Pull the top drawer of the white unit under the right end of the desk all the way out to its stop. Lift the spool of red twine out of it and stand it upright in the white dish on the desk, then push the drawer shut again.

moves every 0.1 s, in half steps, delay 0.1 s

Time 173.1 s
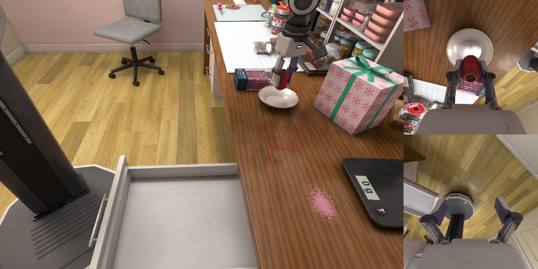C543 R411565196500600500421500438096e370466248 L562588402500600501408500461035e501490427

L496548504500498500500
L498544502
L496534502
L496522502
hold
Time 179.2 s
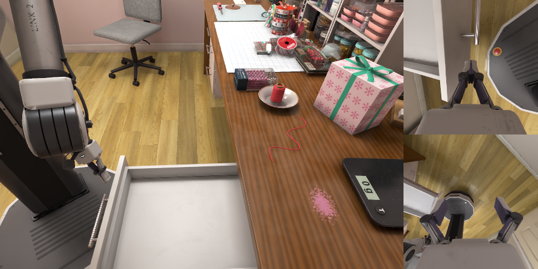C543 R411565196500600500421500438096e370466248 L419663365540586467409541496000e433572329

hold
L502500502
L504502502
L504502500
hold
hold
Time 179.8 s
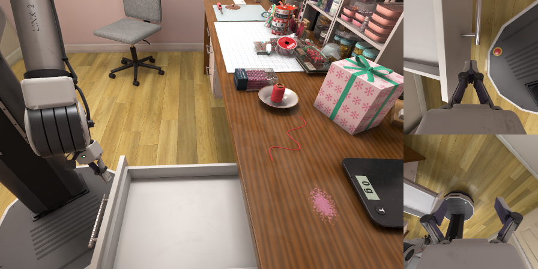C543 R411565196500600500421500438096e370466248 L420663364540586468409541496000e434572330

L500500502
hold
L508500503
L524498502
L542498503
L554500504
L566500503500500496500
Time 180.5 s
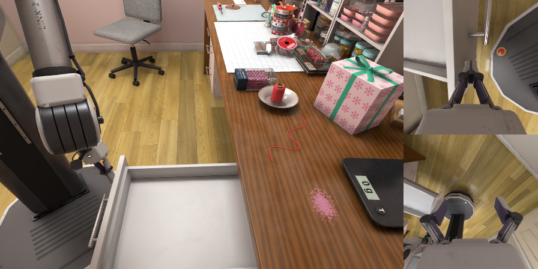C543 R411565196500600500421500438096e370466248 L426663365540586468409541496000e439571331

L588502505501500490500
L604500504501500488500
L614500505499498486500
L616500507499498486500
L618500507501500484500
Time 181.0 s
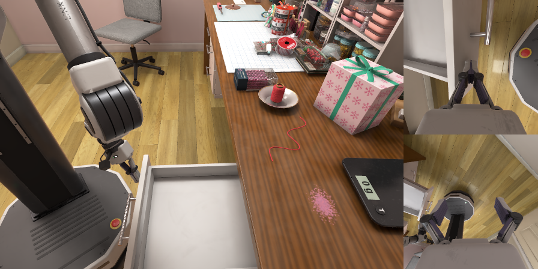C543 R411565196500600500421500438096e370466248 L452664366547582468413549496000e462566339

L616500505501500484500
L616498505501500484500
L616498505499500486500
L616498507499500486500
L614498507501498486500
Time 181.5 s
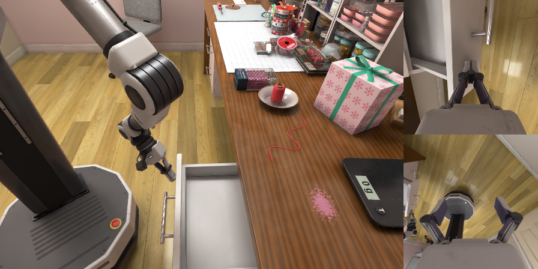C543 R411565196500600500421500438096e370466248 L479664367556577468419558496000e477560348

L612498507501498486500
L614498505501500484500
L616498505501500484500
L614498505501500486500
L612498505501500486500
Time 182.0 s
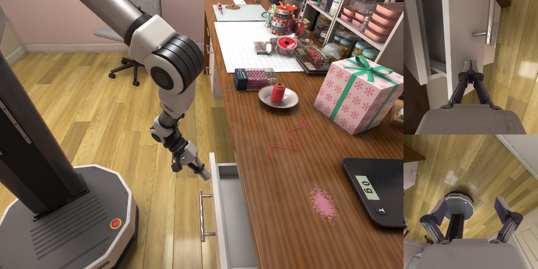C543 R411565196500600500421500438096e370466248 L512664369566569469427568497000e488554361

L604498506501500488500
L588498505501498490500
L572496506501498492500
L554496502500500494500
L542496503
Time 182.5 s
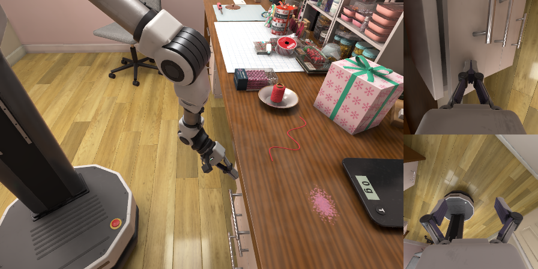C543 R411565196500600500421500438096e370466248 L534664370571563469433574497000e491554368

L534496503
L524498502
L510498501
hold
hold
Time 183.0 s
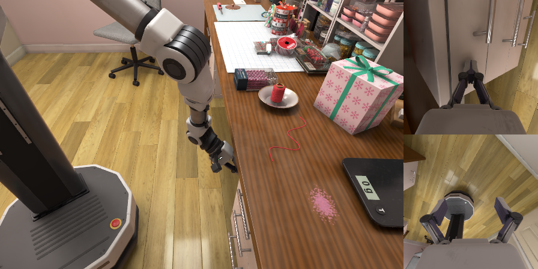C543 R411565196500600500421500438096e370466248 L538664370571563469433574497000e491554369

hold
L486494499
L464488499500498498540
L436480497500500500540
L420470496500500500540
L416468495500500500540
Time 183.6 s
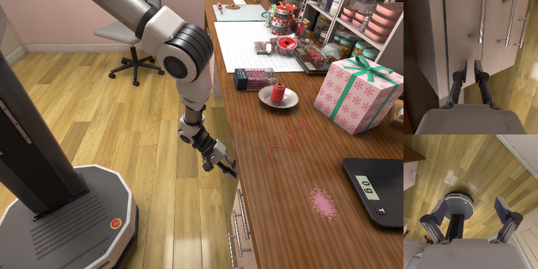C543 R411565196500600500421500438096e370466248 L528661370571563470433574497040e492551366

L422470496498500498540
L440476497498500498540
L458482497
L476490500
L490496501
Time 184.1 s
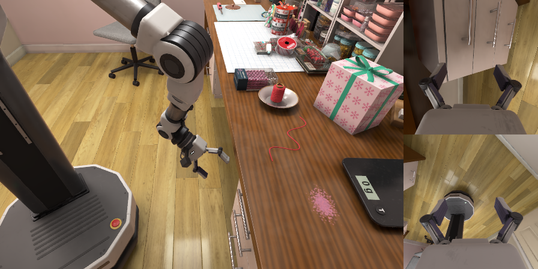C543 R411565196500600500421500438096e370466248 L515656369572563469433575496096e491549361

hold
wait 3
L498496500
hold
hold
L498498500
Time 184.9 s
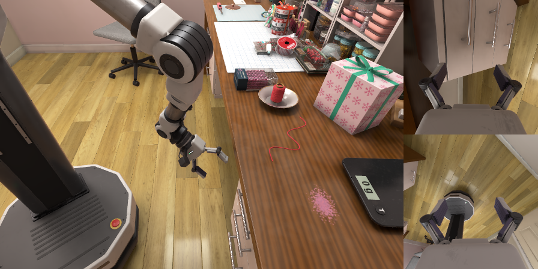C543 R411565196500600500421500438096e370466248 L514655369572563469433575496096e491549361

hold
hold
hold
hold
hold
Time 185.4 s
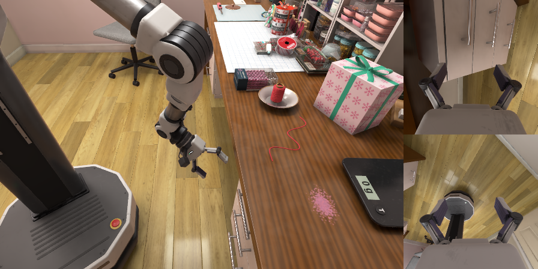C543 R411565196500600500421500438096e370466248 L514655369572562469433575496096e491549361

hold
hold
hold
hold
hold
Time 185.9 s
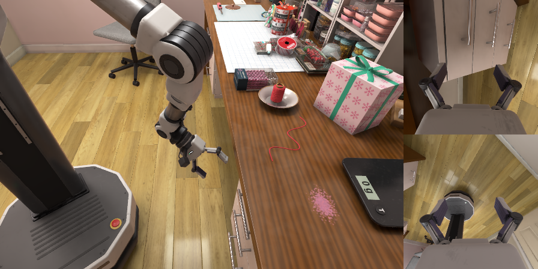C543 R411565196500600500421500438096e370466248 L514655369572562469433575496096e491549361

done
